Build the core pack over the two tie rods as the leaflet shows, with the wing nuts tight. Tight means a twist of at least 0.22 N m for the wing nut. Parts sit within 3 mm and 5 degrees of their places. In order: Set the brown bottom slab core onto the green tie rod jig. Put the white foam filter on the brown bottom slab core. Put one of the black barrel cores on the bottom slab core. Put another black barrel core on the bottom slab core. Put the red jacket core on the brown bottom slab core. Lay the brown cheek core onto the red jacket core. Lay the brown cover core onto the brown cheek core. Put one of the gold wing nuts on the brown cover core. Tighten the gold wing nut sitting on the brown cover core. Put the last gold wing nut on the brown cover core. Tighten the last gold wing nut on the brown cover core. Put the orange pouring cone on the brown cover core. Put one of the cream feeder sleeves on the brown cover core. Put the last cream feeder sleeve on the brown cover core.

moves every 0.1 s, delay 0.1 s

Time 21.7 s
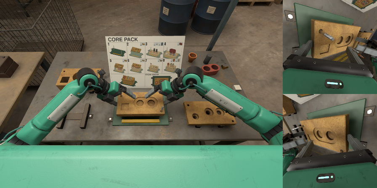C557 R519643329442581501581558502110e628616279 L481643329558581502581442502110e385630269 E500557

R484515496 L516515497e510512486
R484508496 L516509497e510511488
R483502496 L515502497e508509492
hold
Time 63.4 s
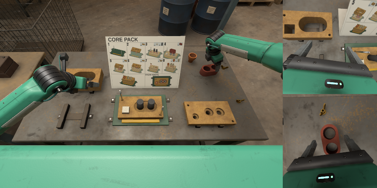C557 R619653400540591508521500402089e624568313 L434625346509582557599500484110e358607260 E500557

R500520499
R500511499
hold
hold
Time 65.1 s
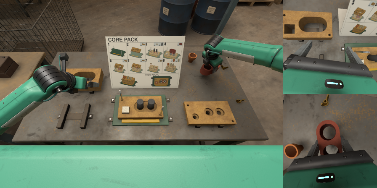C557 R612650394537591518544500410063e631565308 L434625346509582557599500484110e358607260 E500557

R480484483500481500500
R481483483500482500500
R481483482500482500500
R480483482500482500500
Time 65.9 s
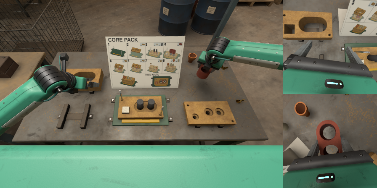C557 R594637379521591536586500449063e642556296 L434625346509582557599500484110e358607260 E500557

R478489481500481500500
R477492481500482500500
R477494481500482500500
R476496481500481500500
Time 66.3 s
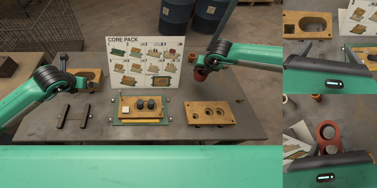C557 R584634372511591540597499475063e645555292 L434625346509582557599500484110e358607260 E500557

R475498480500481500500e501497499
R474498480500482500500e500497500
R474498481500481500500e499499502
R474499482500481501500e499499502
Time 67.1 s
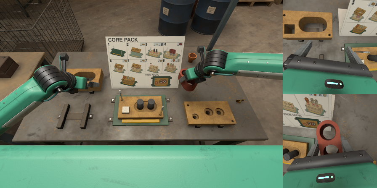C557 R561633356487591539595499533063e646554291 L434625346509582557599500484110e358607260 E500557

R472498483500482500500
R473498484500482500500e491497512
R472498484500481500500e491496513
R471498485500481501500e489497513 Le501500502
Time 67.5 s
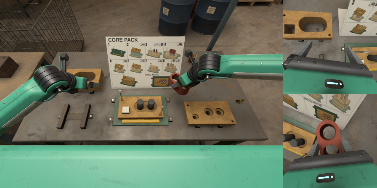C557 R549634350477591534581499558063e643554295 L434626346509582557599500484110e358608260 E500557

R472499485500482501500e487497514
R472499485500482500500
R472498485500482500500
R471498485500481500500
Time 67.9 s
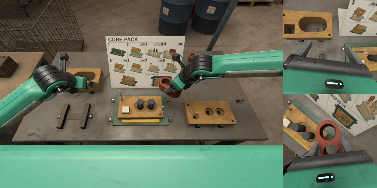C557 R536633344468591526562500579063e638552301 L434625346509582557599500484110e358607260 E500557

R472498486500481500500
R472498486500482501500
R472499486500482501500e480497517
R472499486500481500500e477496518 Le501501501
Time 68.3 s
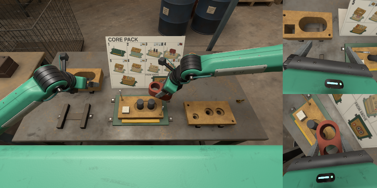C557 R523633338462591515537500593063e631552308 L434625346509582557599500484110e358607260 E500557

R472498486500481500500e477497518 Le501501501
R473498485500482500500e478500516
R476499486500483500500e477500515
R482504490500488500500
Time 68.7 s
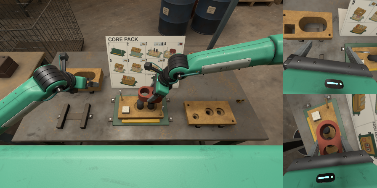C557 R511633332460591504509500600063e621550316 L434625346509582557599500484110e359607260 E500557

R489509493500492501500
R496507496
hold
hold
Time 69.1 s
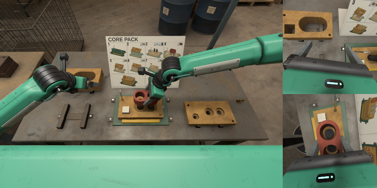C557 R506636330459591500499500600063e616552320 L434625346509582557599500484110e359607260 E500557

hold
R501507498
R502516498
R502522498
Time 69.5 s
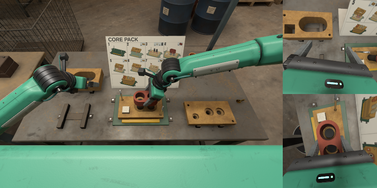C557 R507639330459591500499500600063e616553320 L434625346509582557599500484110e359607260 E500557

R501524499
R501523499e495513502
R500520499e495511502
R501515499e497509501
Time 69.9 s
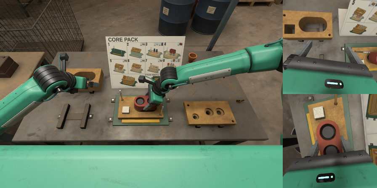C557 R507650330459591500499500600063e614560320 L434625346509582557599500484110e359607260 E500557

R501511498
R501504499
hold
hold
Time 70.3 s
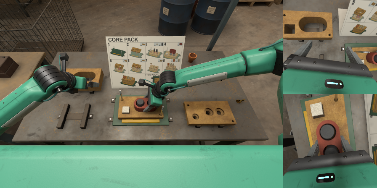C557 R507654330459591500499500600063e613563321 L434625346509582557599500484110e359607260 E500557

R501500499500499500518
hold
hold
hold
R500493499 L497500501499500499500
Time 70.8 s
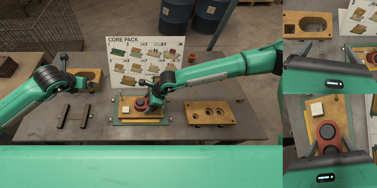C557 R507654330459591499498500600081e613563321 L434625346509582557599500484110e359607260 E500557

R500482499 L490501505497500496500
R500471499500501500500 L483502510493500493500
R499463499e505477499 L476503513490501491500
R492467503498504500503e495479504 L471503516489501489500
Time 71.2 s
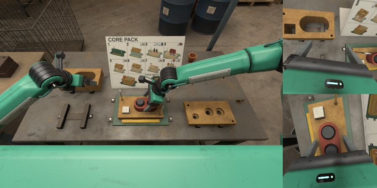C557 R507649330459591499499500600081e614559320 L431626348513584553599495484110e356604259 E500557

R480479509495510500500e485491509 L469502517489501488500
R472490514493515501503e475501513 L469502518489501488500
R469496516492516501500 L469503518488501488500
R470497516492516502500 L470503517488501488500
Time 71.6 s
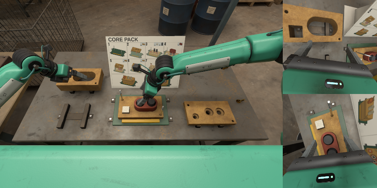C557 R499637334458591499513507599087e609554324 L416627357531588536595473485110e353599258 E500557

R470497516493516503500 L470502517488501489500
R471497516493516503505 L470502516488500489500
R470497516493516504500 L470501517488500489500
R470497516494516504503 L471502516489501489500
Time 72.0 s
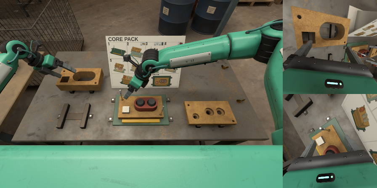C557 R485635341455589499536519591092e598557328 L402628364548586519588453491110e356599264 E500557

R470497516494516504500 L472502516489501489500
R469496516494516505503 L476500513490501491500
R470496516494516505500e475505505 L483499509493501494500
R470497516495516506500 L490499505496500497500
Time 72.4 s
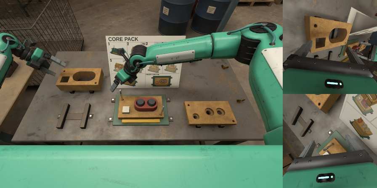C557 R471634349450586502556531577098e587561331 L390629371562578504578438499110e361599276 E500557

R469497516495517506500 L497499501
R470496516495516506505
R470495517496516507500
R470496518497516507503 L501499499500500500500
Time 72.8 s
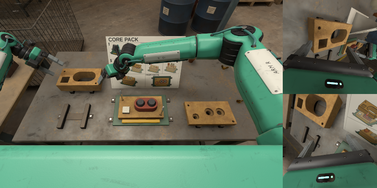C557 R457634357444582508570542558103e576564332 L387630373565576501576435501110e363598280 E500557

R471497518497516507500
R471497517497516507500
R471496516498516508500
R475496514498514507504
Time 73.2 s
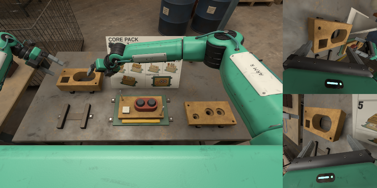C557 R444633365438577518576553537106e565567332 L387630373565576501576435501110e363598280 E500557

R482497511499510505500
R490497507500506503500
R497498502
hold
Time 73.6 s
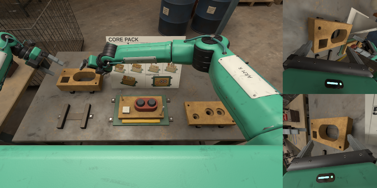C557 R435632371436572526577560523110e558570332 L387630373565576501576435501110e363598280 E500557

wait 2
R501499498
L501498499
R502499498e498498500 L502498499
hold
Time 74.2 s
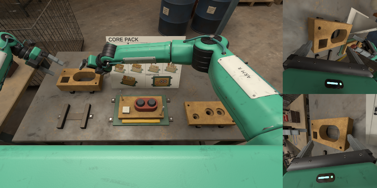C557 R435632371436572526577560523110e558570332 L387630373565576501576435501110e363598280 E500557

hold
R501499498
R500501498 L501500499
R498510498 L504510499
R496521499 L507521498
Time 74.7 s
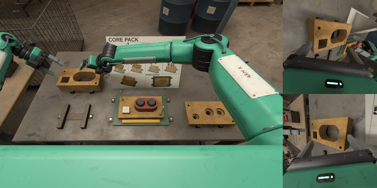C557 R435633371436572526577560523110e558570332 L387631373565576501576435501110e363599280 E500557

R494523499 L508523498
R494518499 L508518499
R492510499 L511510499e507509503
R489502498 L514501499e506507503
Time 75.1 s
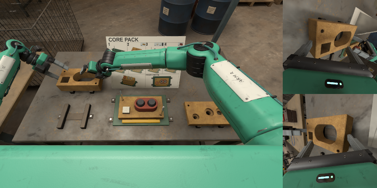C557 R432642371436572526577560523110e554576330 L390640373565576501576435501110e365602279 E500557

R487498497 L516498499e505505503
R482497496 L520497499
R482497496 L520497499
L520497500
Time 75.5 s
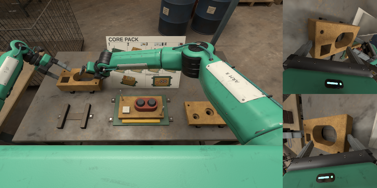C557 R431643372441576527581555521110e549575330 L392641373561579502579439502110e365603279 E500557

R483495494
hold
R483493493 L519494500
R484485493 L520486499
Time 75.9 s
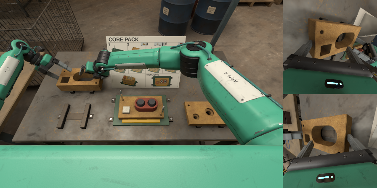C557 R431643372443577528582553521110e548575330 L392641373559581502581441502110e365603279 E500557

R486475490e501496501 L522477496
R492464480501497510500 L527469487
R498459470 L534465477
R503457463 L539462470
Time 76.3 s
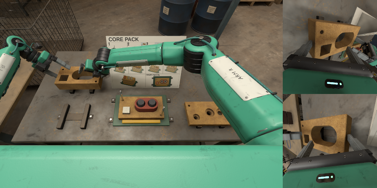C558 R433637369443577528582554520110e552569330 L394634370559581501581441503110e363601275 E500557

R505456461 L541461468
R506458461 L542462467
R506459462e522490501 L541463467
R507461461e523489500 L543465467e496501487
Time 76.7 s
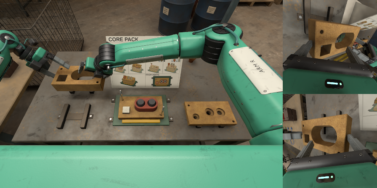C557 R442623356443577528582554520110e565561333 L403620358558581501581442503110e356597267 E500557

R510463461 L545467465e497502488
R515471459 L550475463e498505487
R520480460 L554484464
R524488463 L558491467
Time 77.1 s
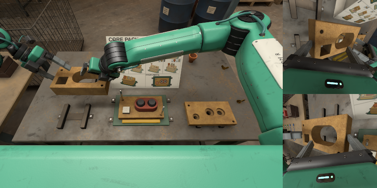C557 R453611341443577528582554519110e577553333 L415608343558582501582442502110e352593260 E500557

R527491468e539512492 L561494471
R530492475e543509489 L565496477
R533493480e547511485 L567496482
R534494486e549512481 L567495487
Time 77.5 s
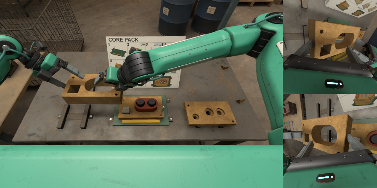C557 R472610329443577528582554519110e594553329 L434608332557582501582443502110e353596260 E500557

R533493490e549508478 L566495491
R531493493e548507475 L564495494
R528493495e546506473 L562495496
R528493497e544505471 L561495498
